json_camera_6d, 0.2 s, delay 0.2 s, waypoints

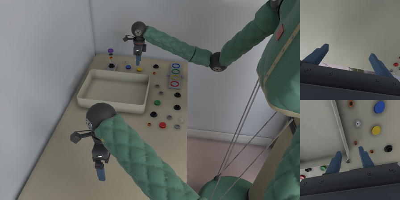R -71 -239 1576, -4 76 65, 11 -65 75, 46. L -146 208 862, -4 75 66, 12 -65 75, 110. Base. Camera 1803, 4 -75 -65
{"right": {"position": [-0.071, -0.239, 1.576], "rotation": [-0.992, -0.109, 0.058, 0.115, -0.646, 0.755], "gripper": 0.046}, "left": {"position": [-0.146, 0.208, 0.862], "rotation": [-0.992, -0.109, 0.061, 0.117, -0.648, 0.753], "gripper": 0.110}, "base": [0.000, 0.000, 0.000]}

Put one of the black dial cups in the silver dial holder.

{"right": {"position": [-0.018, -0.265, 1.659], "rotation": [-0.992, -0.109, 0.060, 0.117, -0.647, 0.753], "gripper": 0.046}, "left": {"position": [-0.146, 0.208, 0.862], "rotation": [-0.992, -0.109, 0.060, 0.117, -0.647, 0.753], "gripper": 0.110}, "base": [0.000, 0.000, -0.001]}
